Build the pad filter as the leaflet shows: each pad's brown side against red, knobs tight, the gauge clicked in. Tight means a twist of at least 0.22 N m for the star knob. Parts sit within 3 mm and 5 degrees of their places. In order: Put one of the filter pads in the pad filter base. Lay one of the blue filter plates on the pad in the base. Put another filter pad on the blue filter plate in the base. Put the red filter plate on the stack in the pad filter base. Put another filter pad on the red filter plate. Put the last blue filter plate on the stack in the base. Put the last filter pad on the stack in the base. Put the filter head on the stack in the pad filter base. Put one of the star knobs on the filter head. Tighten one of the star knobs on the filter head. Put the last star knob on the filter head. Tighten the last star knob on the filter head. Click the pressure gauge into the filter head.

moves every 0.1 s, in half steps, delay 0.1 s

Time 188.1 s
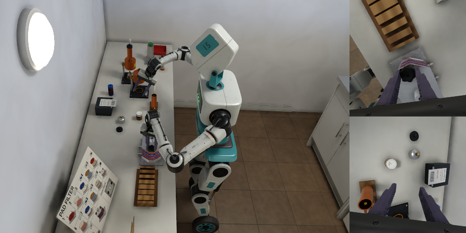C543 R464843671460592504410460514060e539793726 L494862562500600501404499529037e526808495

L500500500500544500500
L500500500500586500500
L500500500498604501500
L500500500498606501500
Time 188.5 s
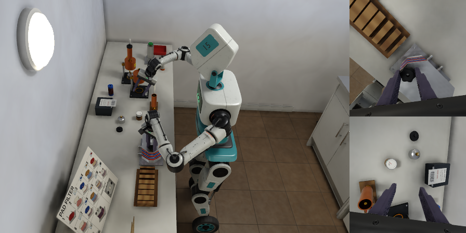C543 R464843671460592504409460514060e539793726 L494862562500600501432499573037e525807495

L500500500500606500500e498484497
L502500499500606500500
L502500499500606500500
L502500499500608500500
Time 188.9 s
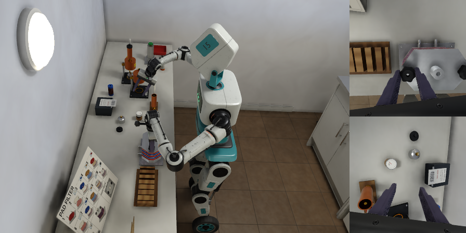C543 R464843671460592504409460514060e539793726 L494862562501600501515499599037e525804494

L502500499500608500500
L502500499500606500500e498486497
L502500499501606502500
L502500499501606502500
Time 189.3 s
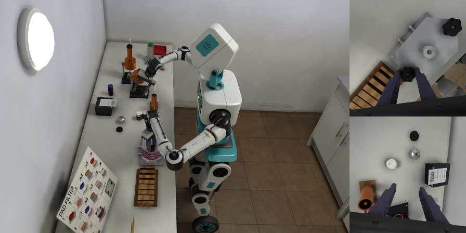C543 R464843671460592504409460514060e539793726 L494862562501600500576499565037e524802494

L501500497500608500500
L501500497500608500500
L501500497500606500500
L501500497500606500500e500486496
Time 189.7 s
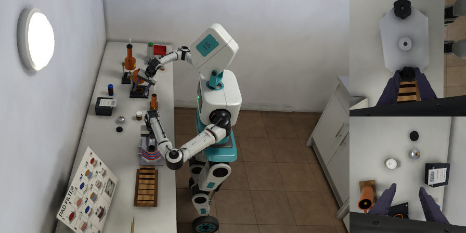C543 R464843671460592504410460514060e539793726 L494862562501600500599499490037e524801494

L501500497500606500500
L501500497500606500500
L501500497500608500500
L499500498500608500500
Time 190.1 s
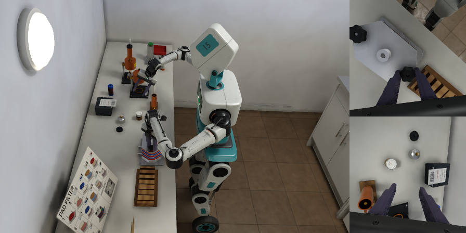C543 R464843671460592504410460514060e539793726 L494862562500600499553499415037e524798494

L499500498500606500500
L499500498500606500500e499488498
L499500498500606500500
L499502498500606500500
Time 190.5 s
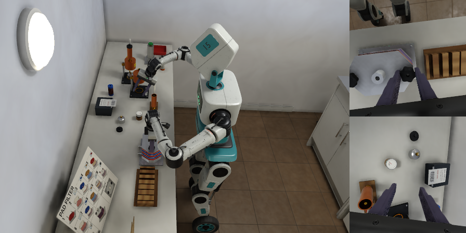C543 R464843671460592504410460514060e539793726 L494862562500600499476499403037e524797493

L499502498500608500500
L499502498500600500500
L499500498500562500500
L499500498500522500500
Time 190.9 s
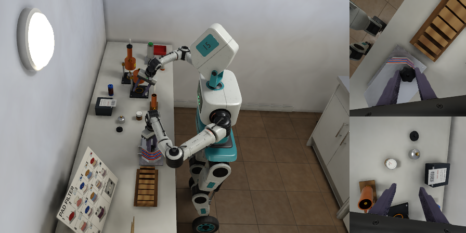C543 R464843671460592504410460514060e539793726 L494862562500600499426499432037e524796493

hold
hold
L500500500500498500511
hold
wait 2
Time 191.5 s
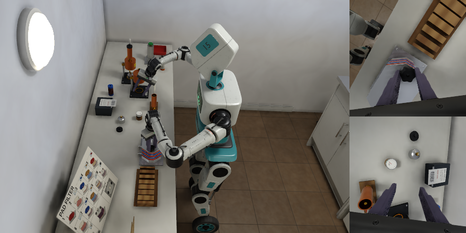C543 R464843671460592504410460514060e539793726 L494862562500600499426499433037e524796493

hold
hold
L500500500500494500500
L500500500500456500500
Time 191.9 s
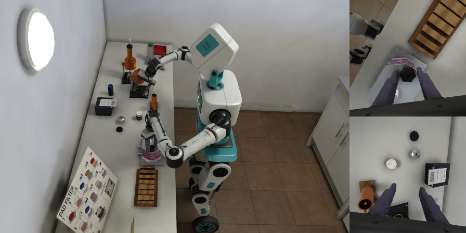C543 R464843671460592504410460514060e539793726 L494862562500600499428499431048e524796493

L500500500500416500500e500500500
L500500500500398500500
L500500500500394500500
L500502500500392500500
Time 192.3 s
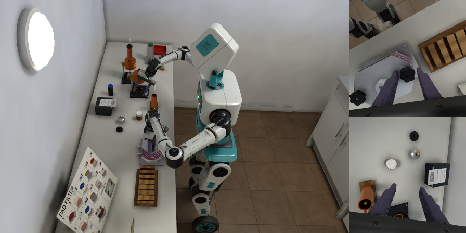C543 R464843671460592504410460514060e539793726 L494862562500600499500499400048e524797493

L500500500500394500500
L500500500500394500500e500502500
L500500500500394500500
L500500500500394500500
